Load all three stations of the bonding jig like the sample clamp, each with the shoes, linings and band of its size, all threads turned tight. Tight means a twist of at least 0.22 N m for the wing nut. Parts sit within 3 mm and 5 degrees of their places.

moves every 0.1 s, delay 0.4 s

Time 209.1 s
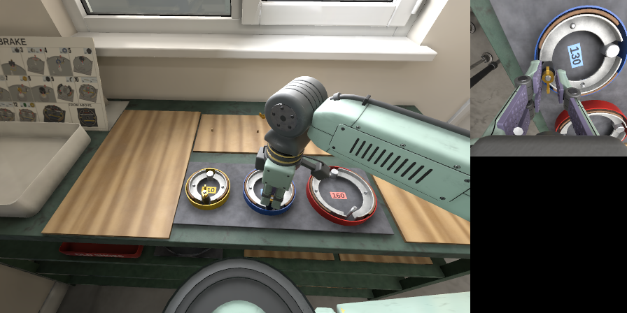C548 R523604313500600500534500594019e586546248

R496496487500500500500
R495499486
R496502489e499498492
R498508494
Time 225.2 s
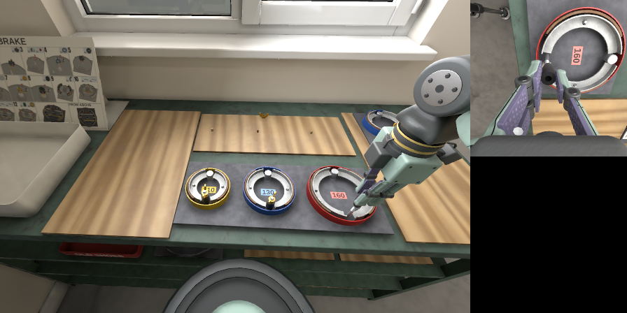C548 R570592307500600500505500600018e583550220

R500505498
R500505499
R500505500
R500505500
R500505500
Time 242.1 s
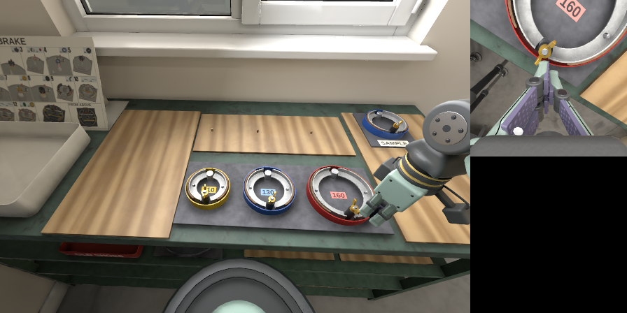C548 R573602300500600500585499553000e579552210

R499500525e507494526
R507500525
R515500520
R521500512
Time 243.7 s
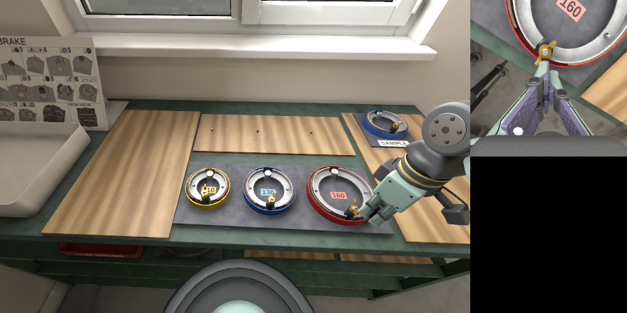C548 R572603299500600500585500553000e579551210

R499500526e508496526
R507501525e507498524
R515500520
R521500512
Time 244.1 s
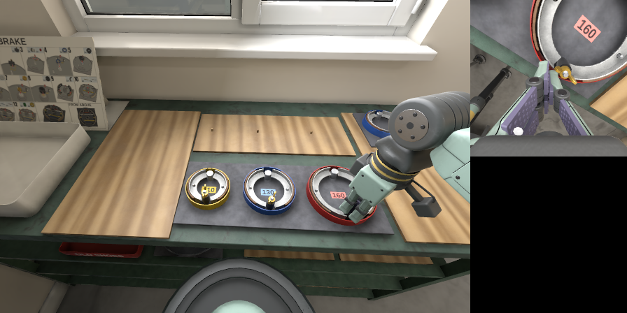C548 R564603305500600500585500553000e582548219

R523500497
R520500482
R513495481e493499479
R506490490500500500535
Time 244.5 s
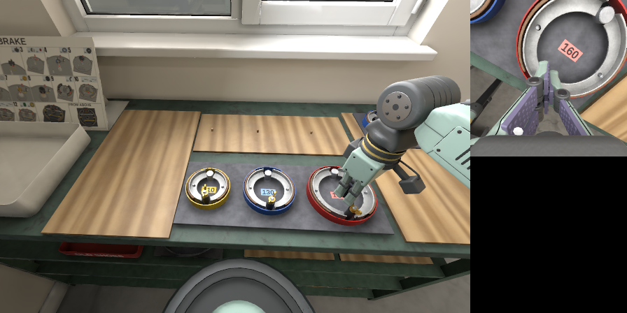C548 R568603314500600500585500553000e584548226

R497489496
R491493494
R489496493
R489498493
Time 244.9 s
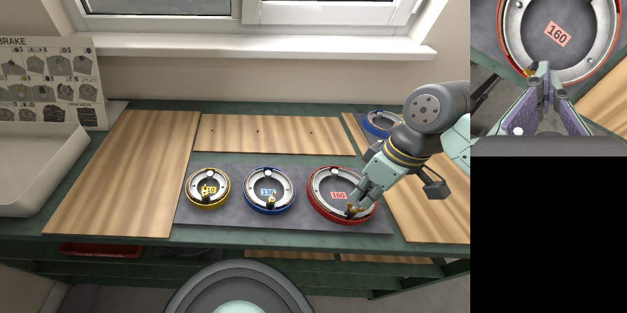C548 R575601310500600500585500553000e582549220

R493500496
hold
hold
R500506500
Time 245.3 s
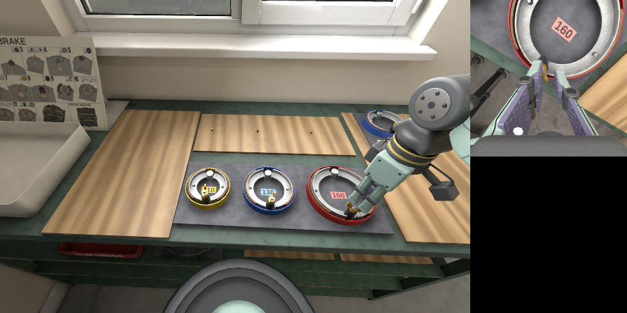C548 R572598307500600500585500553020e581548218

R500512500
R500514501
R500512501500500500465
R500507500
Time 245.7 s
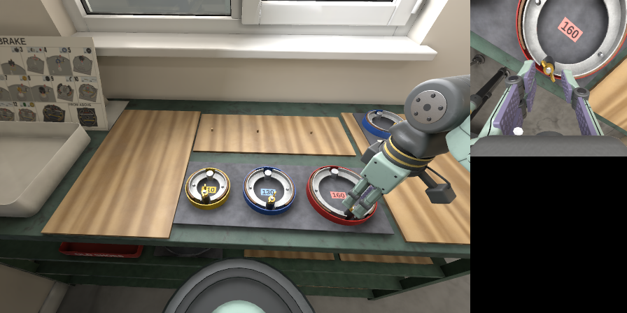C548 R570599306500600500585500553035e581548217

hold
hold
hold
R501500500
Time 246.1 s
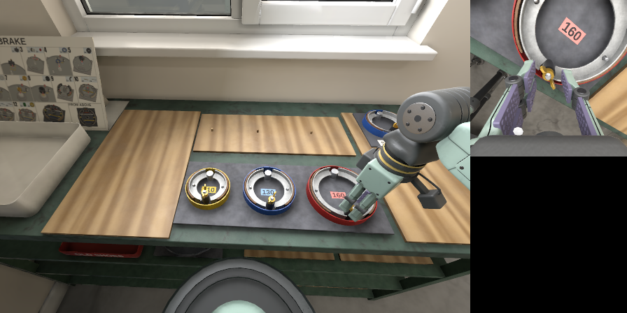C548 R570604307500600500585500553034e582551217

hold
hold
R500500500500504500500e498495499
R500500500500522500500e495487498
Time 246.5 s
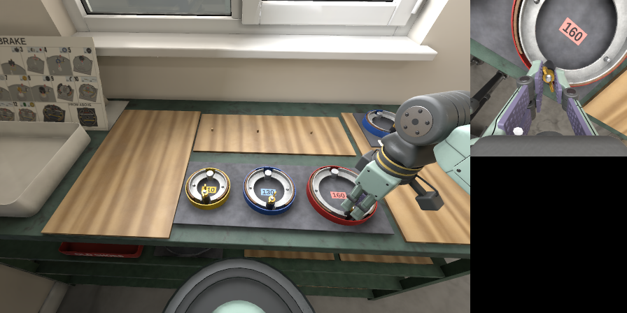C548 R570604307500600500585500553014e582551217

R500500500500543500500
R500500499500553500500e497494499
R500500499500555500500e499499500
R500500499500555500500e501503500
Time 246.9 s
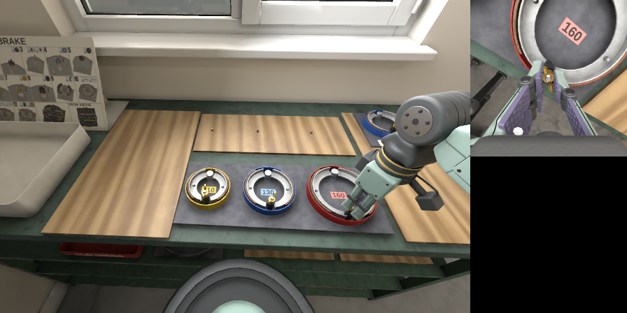C548 R570604307500600500587500549013e581548217

R500500500500556500500
R500500500500555500500e500500500
R500500500500554500500
R500500500500546500500e503507500
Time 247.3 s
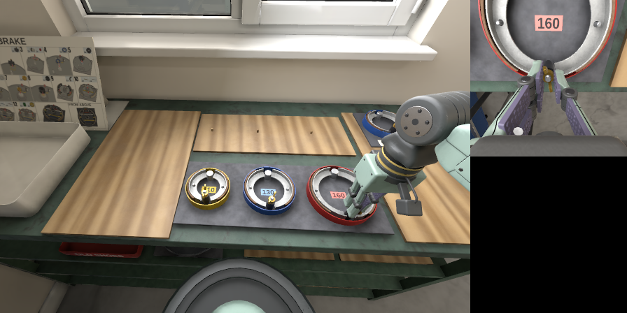C548 R570604306500600500597500475013e580546217

R500500500500536500500
R500500500500531501500
R500500500500531500500e500500499
R500500500500531500500e502506500
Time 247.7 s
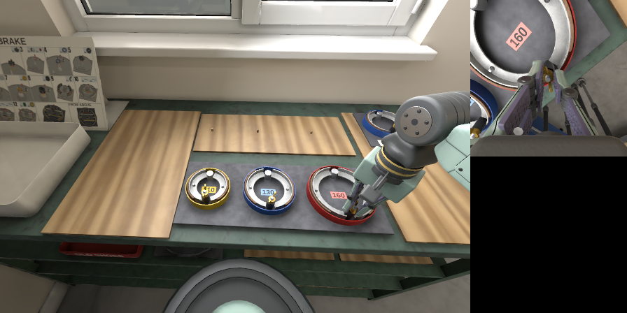C548 R570604306500600500558500419013e580545217

R500500500501531500500
R500500500500495500500e500499500
hold
hold
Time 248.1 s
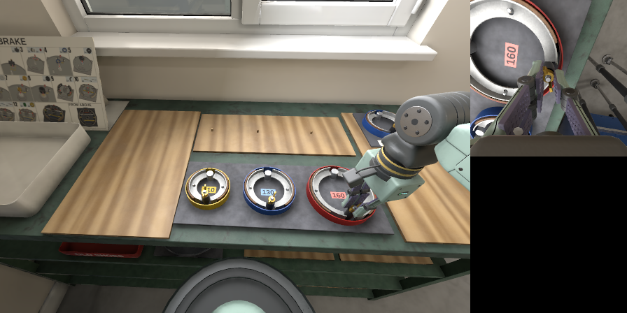C548 R570604306500600499507499400014e581547217

hold
hold
R500500500501500500517
hold
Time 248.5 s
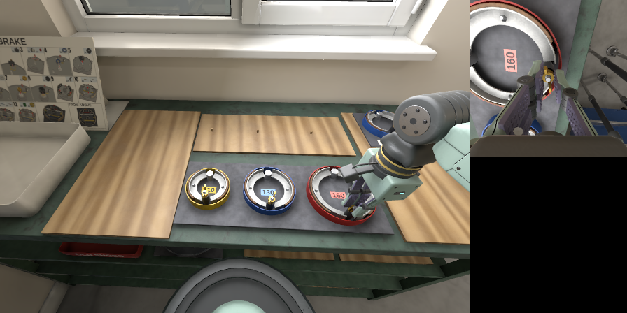C548 R570604306500600499505499400014e581547217

hold
R500498500
R500489500
R501477500500500500540
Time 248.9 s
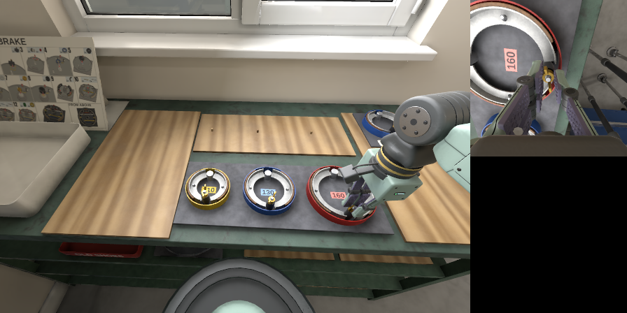C548 R570604306500600500505500400017e581547217

R506465500500500500540
R511457500500500500540e501499504
R514453499500499500540e502499507
R514454499e500493508
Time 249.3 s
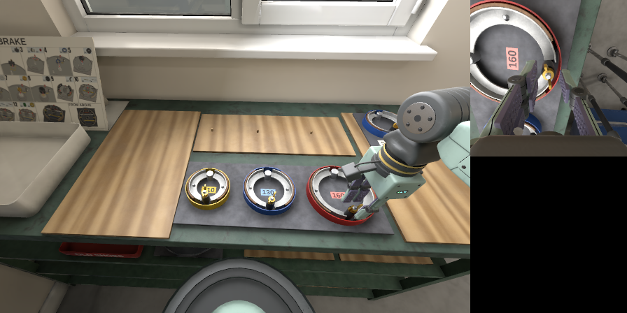C548 R570600306500600500505500400034e580545217

R511462500e500493509
R508473500e501496508
R505487500
hold
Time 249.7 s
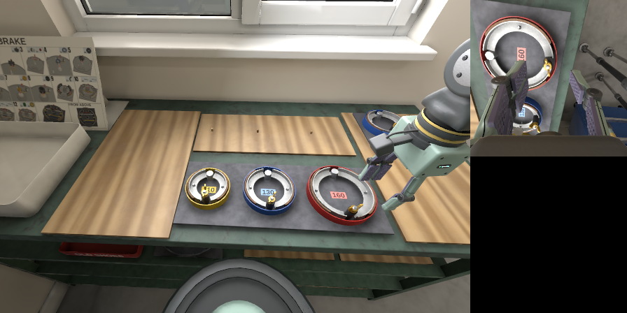C548 R575581306500600501506501400067e580543219

hold
hold
hold
hold
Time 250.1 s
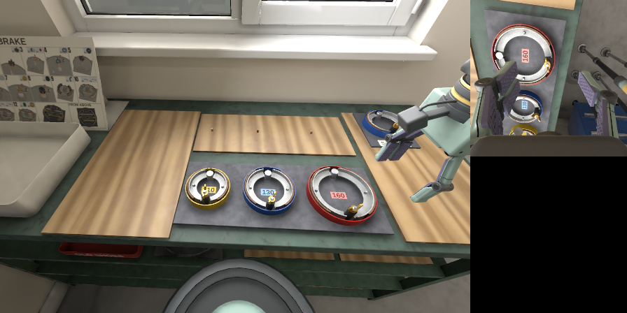C548 R578573306500600500506500400081e580542221

hold
hold
hold
hold
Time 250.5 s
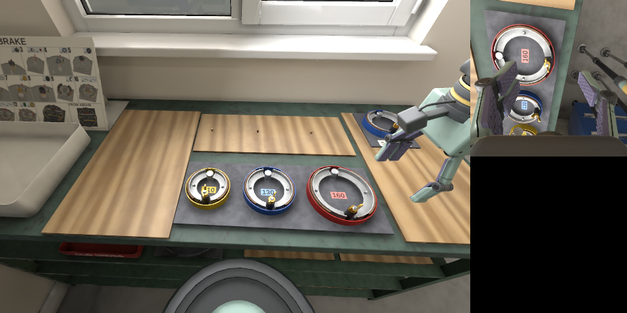C548 R578573306500600500506500400081e580542221

hold
hold
hold
hold
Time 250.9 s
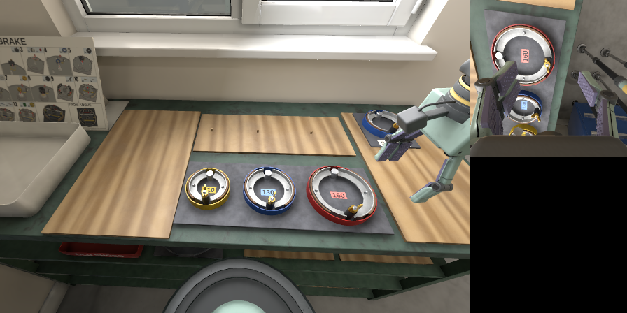C548 R578573306500600500506500400081e580542221

done
